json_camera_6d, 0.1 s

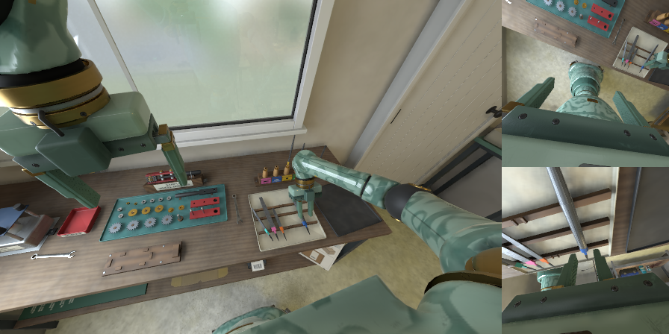R 212 182 651, 11 95 29, 98 -15 12, 30. L -162 28 240, 1 68 73, 95 -23 21, 110. Base. Camera 1350, 0 -69 -73
{"right": {"position": [0.212, 0.182, 0.651], "rotation": [-0.155, -0.270, 0.950, 0.982, -0.148, 0.118], "gripper": 0.030}, "left": {"position": [-0.162, 0.028, 0.240], "rotation": [-0.309, -0.696, 0.648, 0.951, -0.230, 0.207], "gripper": 0.110}, "base": [0.000, 0.000, 0.000]}

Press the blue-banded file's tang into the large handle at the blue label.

{"right": {"position": [0.208, 0.193, 0.666], "rotation": [-0.160, -0.269, 0.950, 0.982, -0.142, 0.125], "gripper": 0.030}, "left": {"position": [-0.162, 0.028, 0.240], "rotation": [-0.309, -0.696, 0.648, 0.951, -0.230, 0.207], "gripper": 0.110}, "base": [0.000, 0.000, 0.000]}
